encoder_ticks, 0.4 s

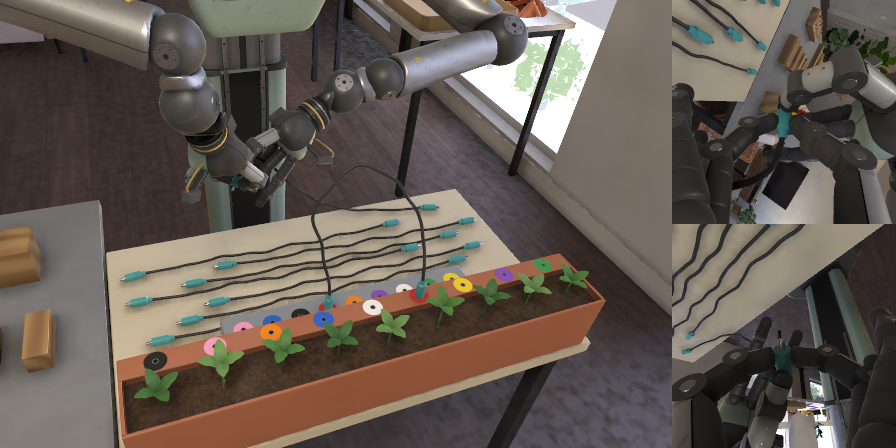R joints 95 42 -103 107 -72 29 -74, 417 -132 164, -37 31 -88, -64 -77 0, 10, tips 0 -16 129, 23 78 145, 0 12 131, -23 82 144. L joints 58 41 -92 126 -11 -22 -102, 410 -117 179, 26 -87 -42, 38 -31 87, 6, tips 0 13 144, 23 -82 144, 0 -11 146, -23 -79 145. Torso joints 746. Base. Camera 1162 -278 711, -70 32 -64, 36 93 7
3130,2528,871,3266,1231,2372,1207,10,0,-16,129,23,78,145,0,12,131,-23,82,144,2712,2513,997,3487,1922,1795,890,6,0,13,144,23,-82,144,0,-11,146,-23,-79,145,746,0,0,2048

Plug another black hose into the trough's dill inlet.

3130,2528,870,3265,1232,2372,1208,26,0,-24,128,23,90,138,0,21,130,-23,92,137,2712,2513,997,3488,1923,1795,890,0,0,-14,128,23,-82,144,0,29,117,-23,-80,145,746,0,0,2048
